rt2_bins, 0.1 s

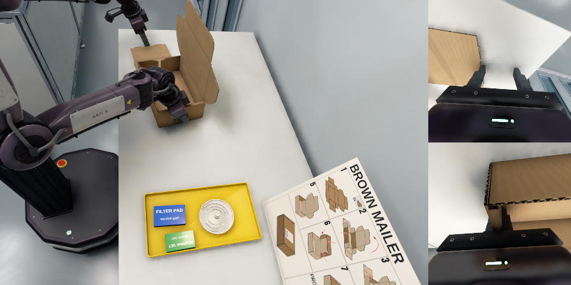R 454 -118 872, 40 1 -92, -4 100 0, 9. L 419 327 865, 30 2 -95, -5 100 0, 63. Base. Camera 242 -641 1589, 32 46 -83, 92 -35 16

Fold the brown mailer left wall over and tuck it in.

0 128 128 128 128 128 128 240 126 127 130 127 128 140 104 128 128 128
